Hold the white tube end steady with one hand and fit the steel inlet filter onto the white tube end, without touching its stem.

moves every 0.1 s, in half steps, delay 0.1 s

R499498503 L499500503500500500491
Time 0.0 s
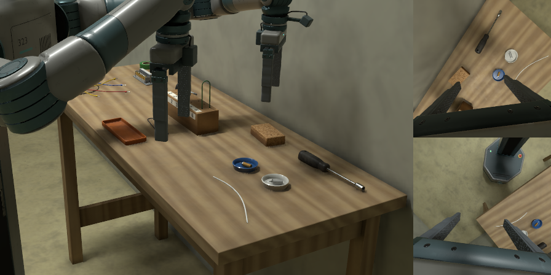C523 R490611529500600500526500596128e436575473 L550628636500600500474500404124e505580706

R500502504500506500500e497494499 L498506496
R502506506500518500491e496482500 L500514485500498500478
R508512509500536500500e491464499 L500530465500496500500
R516520511500556500493e487444501 L502548445500492500476
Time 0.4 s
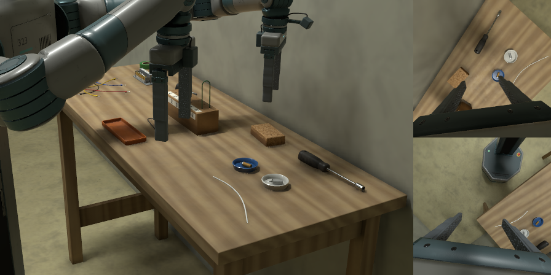C523 R491612530500600500535500594119e435572473 L550631634500600500475500403097e505581704

R521528513500572500500e494448507 L503564427500490500500
R523532514500584500493e501468508 L505574415499490498476
R524534516499588498500 L505578411499490498500
R525534518499590498493 L504580409499490498479
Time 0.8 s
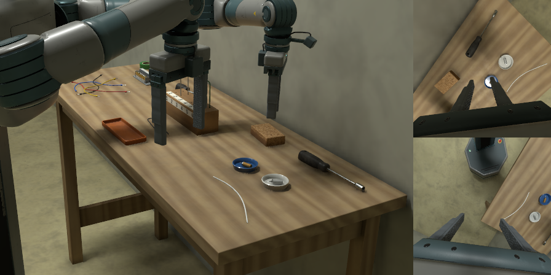C523 R495619532499600500577501564098e435566474 L551644618500600501481501402034e508586693

R525534518499590498500 L504580409497488499500
R523534518502592499493 L505580411497490499494
R523534518502592499500 L504578413497490499500
R523534518500590500493e516506513 L504578418
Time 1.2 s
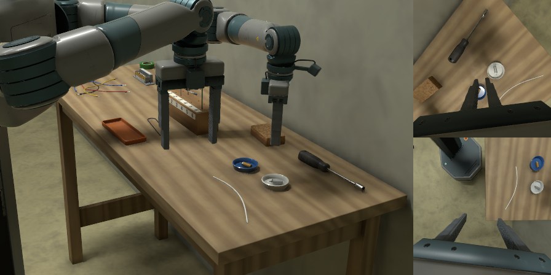C523 R499624534500600500598500522091e439567477 L552656605499600500486500401020e510593679

R524536516500590500500e516506513 L503568431499494498500
R525534518499590498493e517502514 L502552449
R525534518499590498500 L501532471
R523534518499590498493 L498514486
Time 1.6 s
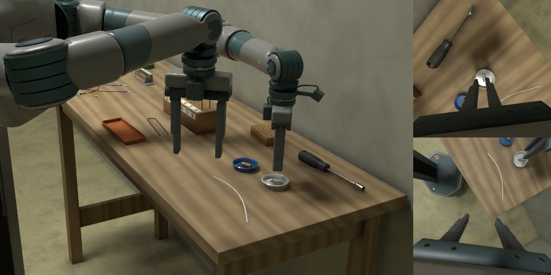C523 R504631537500600500593500463070e442568479 L553666594500600500489500401020e509598668

R525534518500592500500
R525534518500592500493
R524534516500592500500
R524536516499590498493
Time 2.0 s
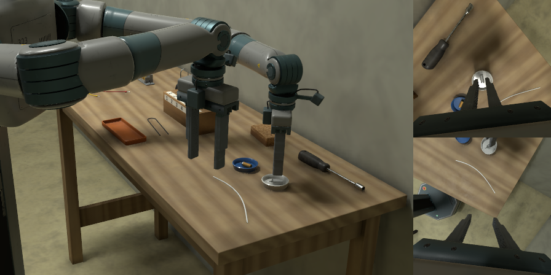C523 R508636539499600500566501424063e446570482 L553667594500600500489500401020e509599668

R525534518499590498500
R525534518500590500493
R525534518500590500500e519506520
R525536518499590498493e519508520
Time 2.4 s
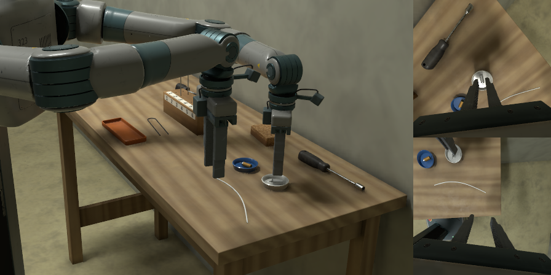C523 R512643542499600500518501402049e449572486 L553667594500600500489500401020e509599668

R524534516499592498500
R524534516499592498493 L499498503
R524534516500592500500
R524536516500590500493
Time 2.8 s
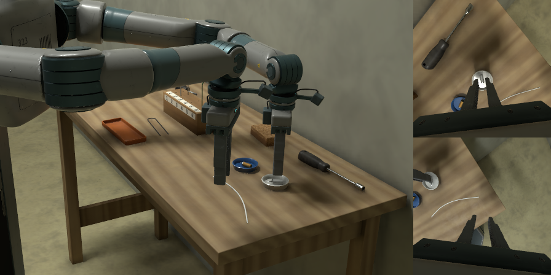C523 R517649544500600500459500409028e453574489 L553667594500600500489500401020e509599668

R525536518500590500500
R525534518499590498493
R525536518499592498500
R528538519499590498500e523518527
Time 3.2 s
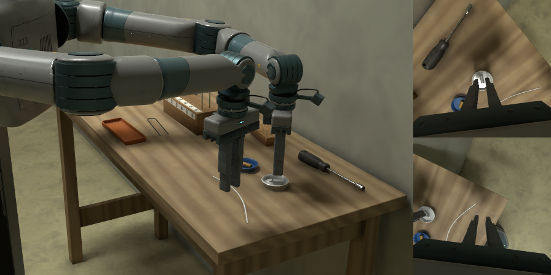C523 R521655547500600500422500437021e456577493 L553667594500600500489500401020e509599668

R532546519500590500500e528520536
R539554525500586500500
R539556525500574500500
R534548523499556498497
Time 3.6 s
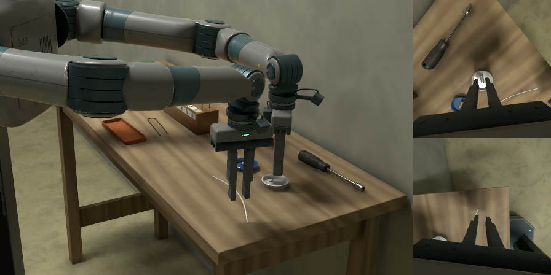C523 R528664550499600500402499483021e461581500 L553667594500600500489500401020e509599668

R524532516499534498497
R511516510499518498500
hold
hold
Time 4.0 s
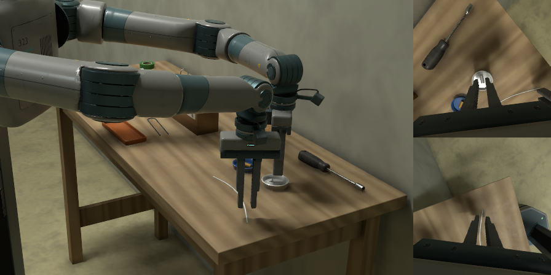C523 R531668552500600500400500499018e463583503 L553667594500600500489500401020e509599668

R499498503
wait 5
R497496503 L497498503
hold
hold
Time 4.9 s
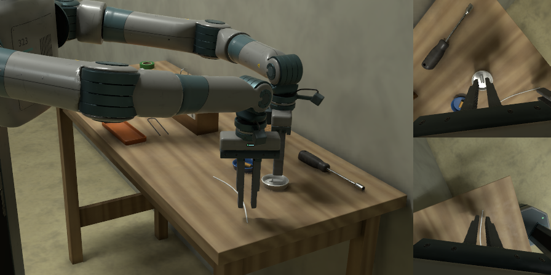C523 R531668552500600500400500498018e463583503 L553667594500600500489500401020e509599668

L497498503
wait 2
R499506503
R499516503500498500500
R499528503
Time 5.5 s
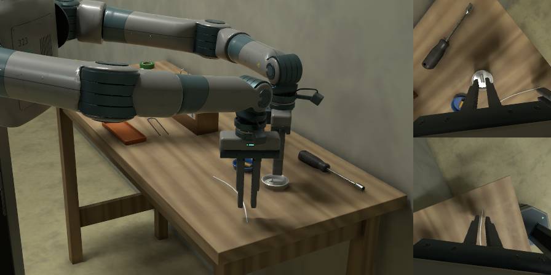C523 R531669552500600500400500498018e463584503 L552667594500600500489500401020e509599668

R500534500
R500534500
R498528501
R499520503
